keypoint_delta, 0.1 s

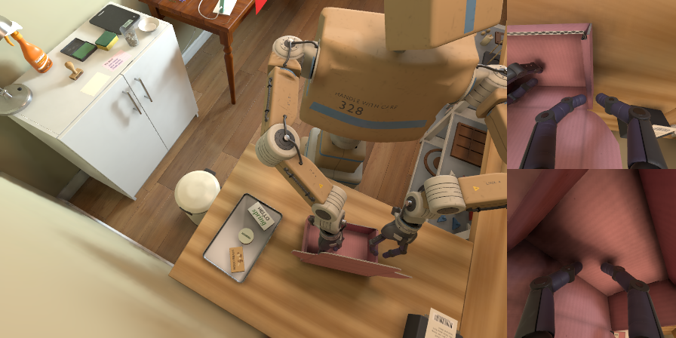R 259 944 133, 22 94 -27, 78 -1 62, 27, tips 0 -22 146, 0 22 147. L 397 872 119, -15 91 -38, 98 7 -21, 13, tips 0 15 143, 0 -15 143. Base. Camera 1723, -1 90 43, 100 1 0

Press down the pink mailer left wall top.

R500503500504500504497500498t500500500i500499500 L510489490512506513493505517t500506502i500495502 B500500500
